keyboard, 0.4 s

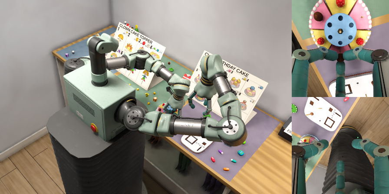R 289 907 912, 0 100 0, -66 0 -75, 53, tips 0 -35 147, 30 17 147, -30 18 146. L 203 1170 1122, -8 99 14, 51 -8 86, 12, tips 0 14 132, 12 -7 132, -12 -7 132. Base. Camera 2018, 3 68 73, 100 -4 0

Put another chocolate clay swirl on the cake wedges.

R> x1 L> f2 x12
